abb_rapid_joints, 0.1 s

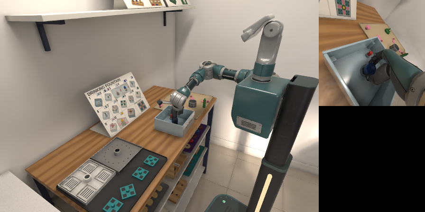R joints 91 5 -104 101 67 -107 146, 469 64 929, 0 0 -100, 64 -76 0, 33, tips 15 22 124, 23 70 126, 6 71 126, -10 43 56, -22 42 51. Torso joints 703. Base. Camera -139 830 1565, 61 -63 -48, -73 -68 -3
MoveAbsJ [90.9,5.0,-104.3,101.1,67.4,-107.0,145.6], vmax, fine, tool0;
g_MoveTo 33.3;
Set_thumb [14.6,22.5,124.0];
Set_index [23.4,70.3,125.6];
Set_middle [6.3,71.1,125.8];
Set_ring [-9.8,43.0,55.9];
Set_little [-21.9,41.6,50.7];
Set_torso [703.2];
Set_base [0.0,0.0,0.0];

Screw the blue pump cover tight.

MoveAbsJ [90.8,4.8,-104.4,101.1,67.4,-107.0,145.8], vmax, fine, tool0;
g_MoveTo 18.3;
Set_thumb [16.0,32.5,122.4];
Set_index [22.7,64.8,124.4];
Set_middle [6.2,64.7,124.1];
Set_ring [-9.9,42.4,56.2];
Set_little [-21.6,41.6,50.7];
Set_base [0.0,0.1,0.0];
